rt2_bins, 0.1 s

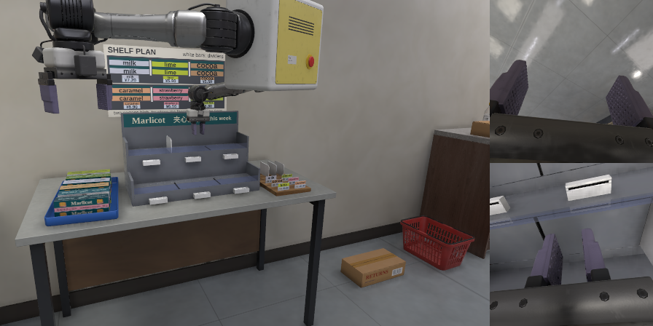R 490 -135 272, 0 0 -100, 46 89 0, 26. L 48 623 464, 0 0 -100, 0 -100 0, 94. Base. Camera -615 951 529, 59 -77 -25, -79 -61 3

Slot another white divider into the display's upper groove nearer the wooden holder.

0 117 114 124 128 128 128 184 128 128 128 128 128 128 0 128 128 128
